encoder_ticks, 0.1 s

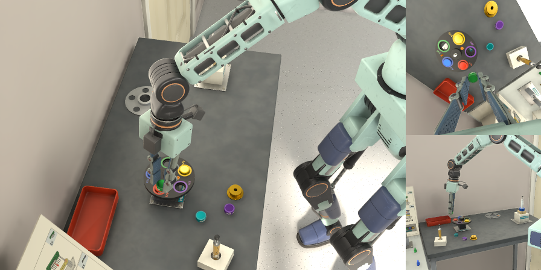R joints -3 49 -3 73 8 51 -36, 673 32 145, 13 7 -99, -54 84 -1, 24. Torso joints 392. Camera 817 684 1105, -22 -60 -77, -94 34 1
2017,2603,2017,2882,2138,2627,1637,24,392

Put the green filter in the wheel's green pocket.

2093,2574,2046,2934,2132,2619,1513,20,392
